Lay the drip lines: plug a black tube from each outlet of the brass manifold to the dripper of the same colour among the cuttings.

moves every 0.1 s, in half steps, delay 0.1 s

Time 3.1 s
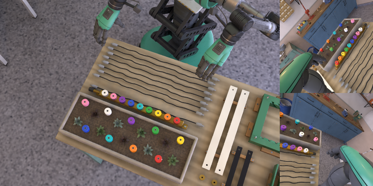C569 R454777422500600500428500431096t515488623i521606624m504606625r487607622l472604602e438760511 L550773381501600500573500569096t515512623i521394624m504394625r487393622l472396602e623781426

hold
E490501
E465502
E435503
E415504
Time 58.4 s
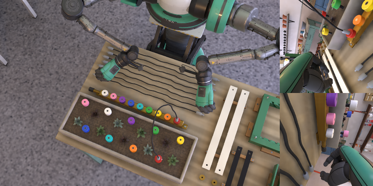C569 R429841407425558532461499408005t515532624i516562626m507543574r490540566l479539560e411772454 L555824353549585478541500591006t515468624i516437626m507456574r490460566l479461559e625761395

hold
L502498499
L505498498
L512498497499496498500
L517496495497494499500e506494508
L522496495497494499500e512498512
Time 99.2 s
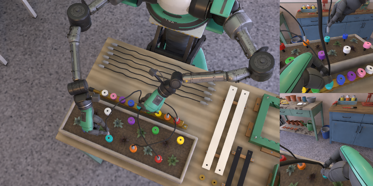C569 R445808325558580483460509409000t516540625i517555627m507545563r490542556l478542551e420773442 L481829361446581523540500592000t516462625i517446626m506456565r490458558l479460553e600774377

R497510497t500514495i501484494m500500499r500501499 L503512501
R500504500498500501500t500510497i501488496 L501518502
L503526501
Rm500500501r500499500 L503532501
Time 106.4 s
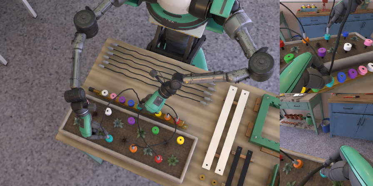C569 R443813323562578491461520410000t516541625i518555627m507545563r489543556l478541551e426776434 L481832362446581523540500592000t516461625i517446626m506456569r490458560l478460555e600776376

hold
hold
Rl501500501
Rt500511496r500500501
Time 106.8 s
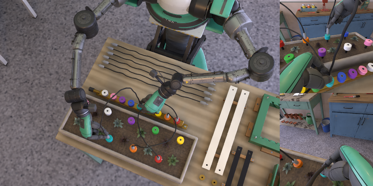C569 R443814323562578491461520410000t516540625i517555627m507545563r489543556l478541551e426776434 L481832362446581523540500592000t516462625i517446626m506456569r490458560l478460555e600776376

hold
hold
hold
hold
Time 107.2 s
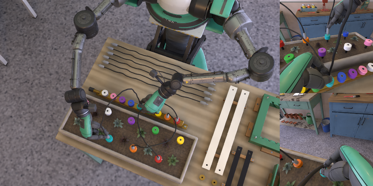C569 R443814323562578491461520410000t516540625i517554626m507545563r489543557l478541552e426776434 L481832362446581523540500592000t516462625i517446626m506456569r490458560l478460555e600776376

hold
Ri501488496m500500501 Lr500500501
Rt500508497i501492497m500499503r500499501l500499501 Lt499493498i500508498m500501501l500501501
Rt499500499i499500499m500499506r500498504l501499504 Lt499500499i499500499m500501503r500500502l500500502
Rt500493499i499505499m500500506r500499505l501498506 Lt499505499i499493499m500500505l500500503
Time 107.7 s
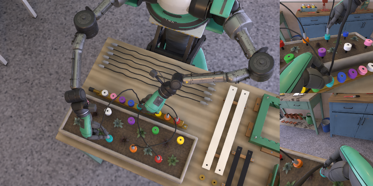C569 R443814323562578491461520410000t516540625i517555627m507545565r490542558l478541552e426776434 L481832362446581523540500592000t516461625i516445627m506456570r490458561l478460556e600776376

Rt500492500i499506499m499500506r500499504l501499506 Lt499506500i499493499m500500504r500500502l500500502
Rt500493500i499506499m499499505 Lt498506500i499493499r500500502
Rt500497500i500503500m500499504r500500502l500500502 Lt499503500i499497500l500500501
Ri500501500r500500502 Lr500500502
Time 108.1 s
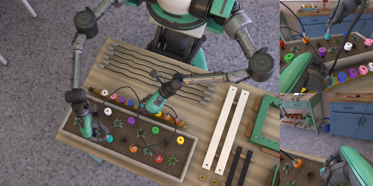C569 R443814323562578491461521410006t515532625i516561625m506544573r490541563l479539559e426777434 L481833362446581523540500592006t515468625i515439625m506456574r490459564l478460558e600776377

Rr500500502 Lr500501501
R496492500r500500502 L505490498r500501501l501501501
R487482501 L513478494r500501501
R478462505r500499501 L526460491
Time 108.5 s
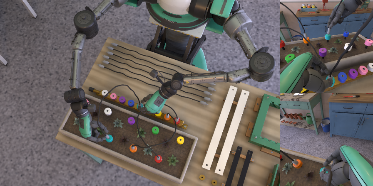C569 R442813323562578491461521410006t515532624i516561625m507544574r490541565l478539559e427776434 L482831361446581523540500592006t515468624i515438625m506456574r490459565l479461559e601776377

R466444508501500502500t500502500i500499500 L539442485t500497500i500502500
R462424513502500504500t500505500i500496500e507460497 L550424480t500495500i500505500
R465414515502500505500e511452500 L556412478t500495500
R470410522504500509500t500504500i500495500 L559410476t500495500i500505500
